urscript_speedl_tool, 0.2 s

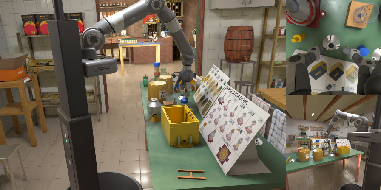R 267 513 1487, -6 100 -1, -18 -1 98, 49, tips 0 -38 176, 30 124 157, 0 35 178, -30 125 157. Base. Camera 629, -1 32 95, 100 4 0

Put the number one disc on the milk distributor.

speedl(in_tool([-0.074, -0.017, 0.052, -0.02, -0.17, 0.59]), a=5)
rq_move(172)
set_thumb([0.000, 0.000, 0.000])
set_index([0.000, 0.000, 0.000])
set_middle([0.000, 0.000, 0.000])
set_ring([0.000, 0.000, 0.000])
set_base([0.000, 0.000, 0.00])
